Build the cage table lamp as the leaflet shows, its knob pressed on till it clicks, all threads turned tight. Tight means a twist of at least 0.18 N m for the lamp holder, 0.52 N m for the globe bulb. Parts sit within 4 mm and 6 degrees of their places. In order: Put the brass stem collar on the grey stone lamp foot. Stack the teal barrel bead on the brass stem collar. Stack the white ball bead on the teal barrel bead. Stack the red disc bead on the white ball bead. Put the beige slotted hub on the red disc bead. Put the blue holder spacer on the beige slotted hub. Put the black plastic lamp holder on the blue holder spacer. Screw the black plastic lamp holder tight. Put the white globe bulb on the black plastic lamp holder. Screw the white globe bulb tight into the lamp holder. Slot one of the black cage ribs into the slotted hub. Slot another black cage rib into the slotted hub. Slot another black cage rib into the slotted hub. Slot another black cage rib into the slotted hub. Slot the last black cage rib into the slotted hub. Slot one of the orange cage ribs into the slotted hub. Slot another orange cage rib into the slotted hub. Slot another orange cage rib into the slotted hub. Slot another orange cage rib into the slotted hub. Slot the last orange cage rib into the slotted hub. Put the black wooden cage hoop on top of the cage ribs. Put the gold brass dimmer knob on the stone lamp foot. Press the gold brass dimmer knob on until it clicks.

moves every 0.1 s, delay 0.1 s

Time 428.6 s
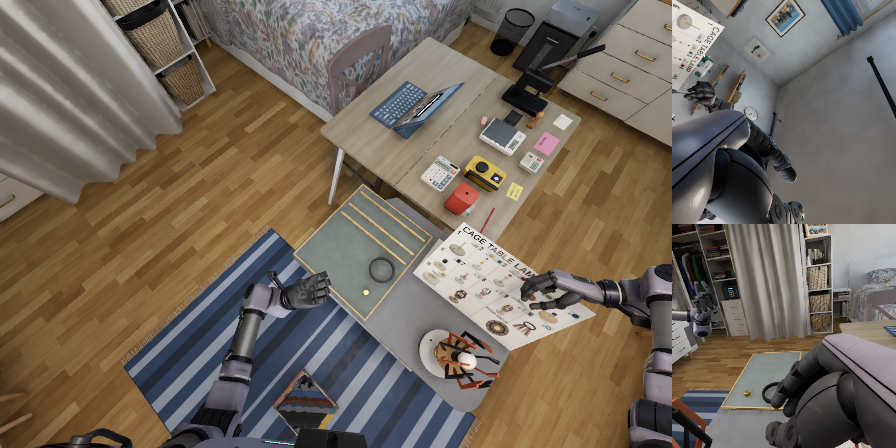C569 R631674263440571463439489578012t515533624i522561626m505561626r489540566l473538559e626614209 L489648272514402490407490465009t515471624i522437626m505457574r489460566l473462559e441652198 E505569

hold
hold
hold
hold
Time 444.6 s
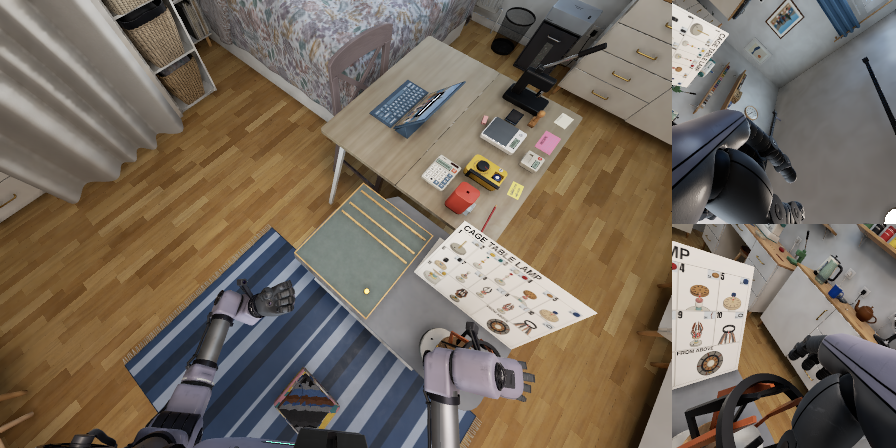C569 R597681224506600497598493481096t515463607i528622613m505624614r482623611l458614594e547638152 L467652265515402490407490465009t515470624i522437626m505457574r489460566l473462559e423649195 E505569

hold
Rt500502502
Rt500503502
Rt500503502
R500498500t500503502
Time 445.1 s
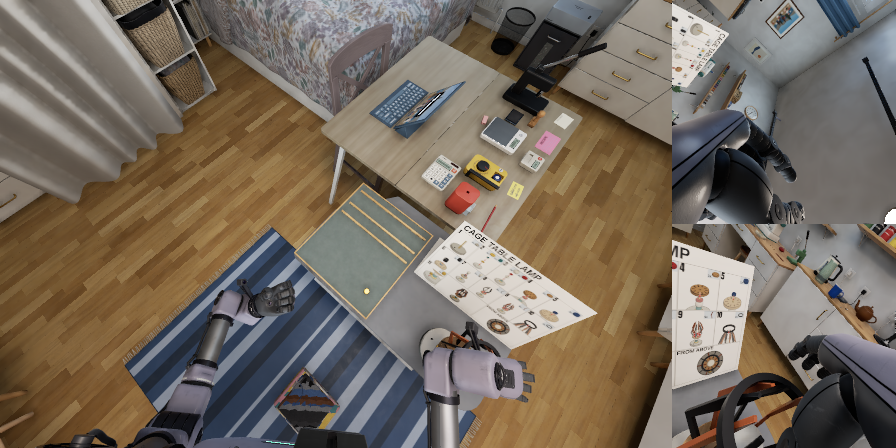C569 R597681224506600497598493481096t515466610i528622613m505624614r482624611l457617592e547638152 L467652265515402490407490465009t515470624i522437626m505457574r489460566l473462559e423649195 E505569

R500496500t500503503
R500493500
R500489500
R500484500
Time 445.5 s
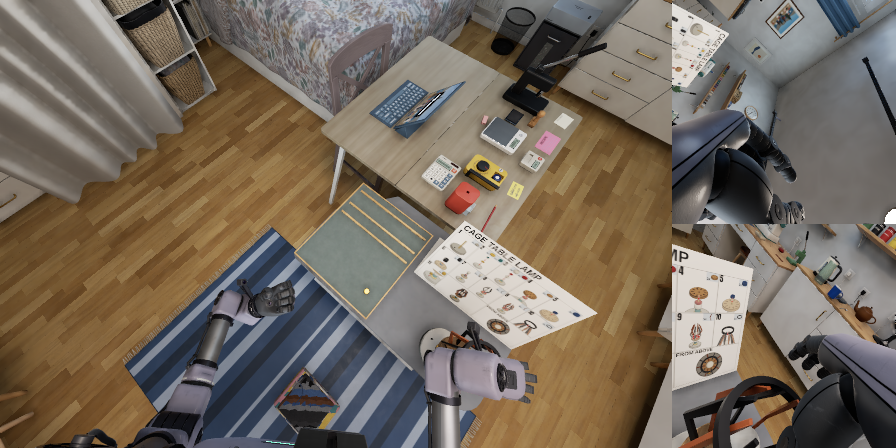C569 R597678224506600497598493481096t515470613i528622613m505624614r482624611l457617592e547638152 L467652265515402490407490465009t515470624i522437626m505457574r489460566l473462559e423649195 E505569

R500481500
R500483500
R500488500
R500494500
